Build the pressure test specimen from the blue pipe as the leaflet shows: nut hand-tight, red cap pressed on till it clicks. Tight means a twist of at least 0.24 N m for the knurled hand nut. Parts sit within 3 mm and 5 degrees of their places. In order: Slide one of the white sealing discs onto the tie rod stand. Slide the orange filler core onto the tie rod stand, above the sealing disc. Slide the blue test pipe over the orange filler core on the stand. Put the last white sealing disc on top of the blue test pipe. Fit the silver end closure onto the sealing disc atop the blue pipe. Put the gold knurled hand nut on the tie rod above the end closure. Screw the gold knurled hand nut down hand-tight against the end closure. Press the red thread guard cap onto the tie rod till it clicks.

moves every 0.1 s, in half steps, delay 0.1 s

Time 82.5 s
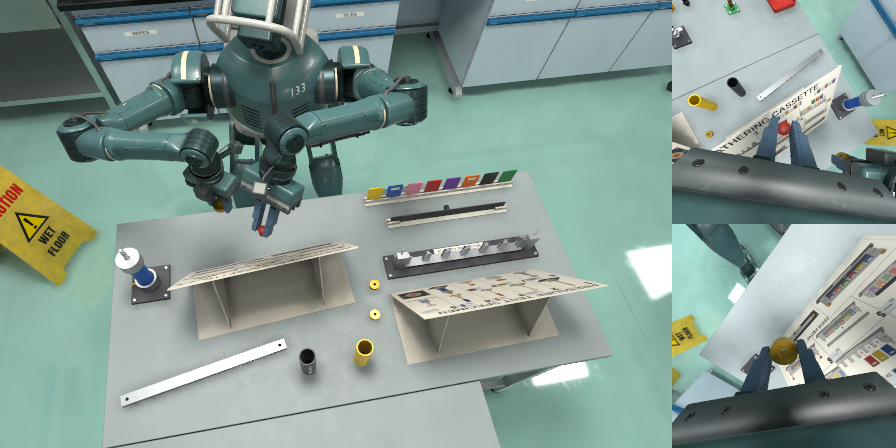C561 R437732390500600500590500456035e369696411 L467701356474587458415500553017e544674420

B496465486
B496467486
B497469487
B497470487
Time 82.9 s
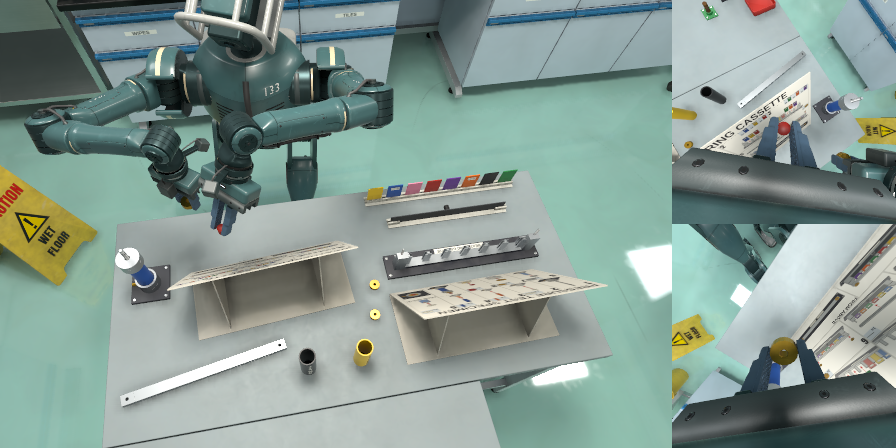C561 R418732392500600500588500452035e351696416 L447701357472587459417500556017e526674417

B497472488
B497474489
B498477490
B498478491
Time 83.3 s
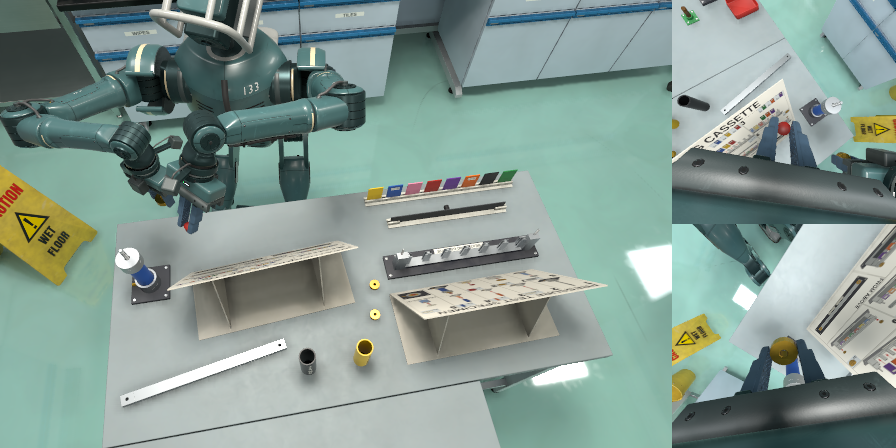C561 R403732394500600500586500449035e336696420 L430702358471587460419500559017e511674416

B498481492
B498483493
B498486494
B499488495
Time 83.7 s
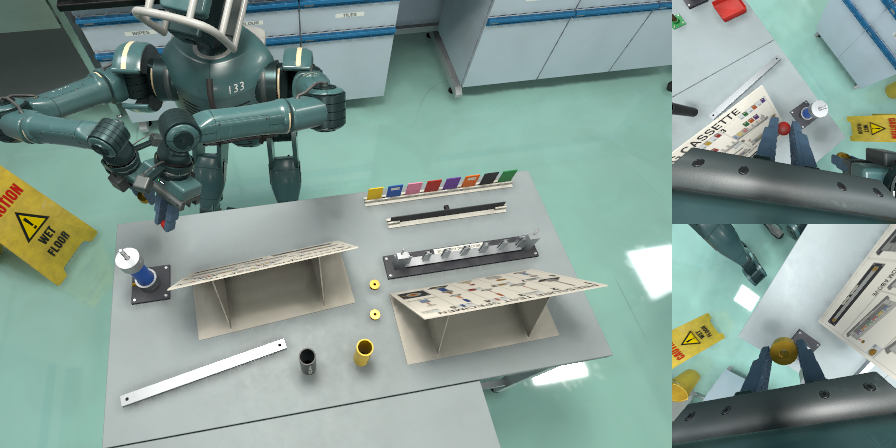C561 R393732396500600500585500447035e326696424 L419701359470587460421500561017e501674415

B499490496
B500492497
hold
B500498499
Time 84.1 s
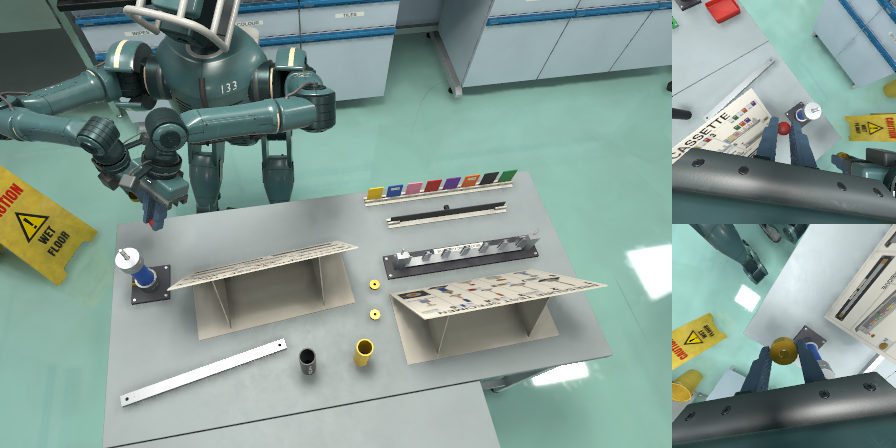C561 R388732397500600500584500447035e321696426 L414701360469587461421500562017e496674415

hold
hold
hold
hold
R497484484e505484503 L515510499500504500500
